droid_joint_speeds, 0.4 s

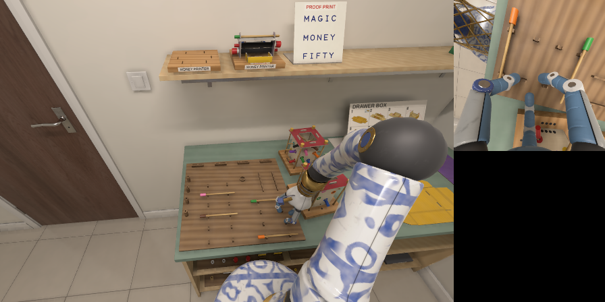R joints 36 30 14 122 8 38 -20, 401 -93 863, -5 25 -97, 99 -15 -9, 36, tips 0 -26 147, 22 13 146, -23 14 146. Torso joints 533. Base. Head -2 43. Camera 23 148 1563, 73 -2 -68, -3 -100 0

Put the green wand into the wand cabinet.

[-1.37, 0.24, -0.59, -0.58, -0.47, 0.57, 2.08, 0.74, 0.000, 0.000, 0.000, 0.000, 0.000, 0.000, 0.000, 0.000, 0.000, 0.000, 0.000, 0.000, 0.000, 0.00, 0.00]
